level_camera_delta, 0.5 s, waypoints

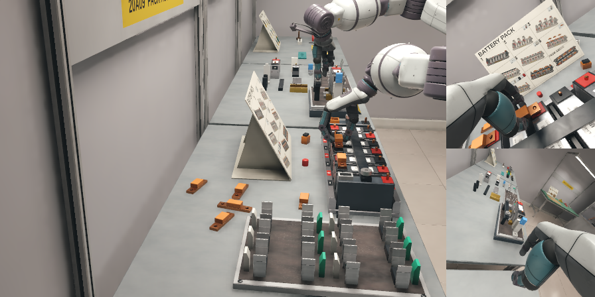R 384 433 1986, 0 100 0, 54 0 84, 25, tips 21 26 153, 22 89 154, 8 54 93. L 366 544 1556, 0 100 -1, 99 0 -15, 20, tips 22 -37 153, 33 -78 154, 9 -77 154. Base. Camera 660, 0 35 94, 100 0 0

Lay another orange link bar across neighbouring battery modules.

R500500500500500500499t500500500i499500500m500501500 L501511500500500500480t501485496i499507498m500508497 B500500500
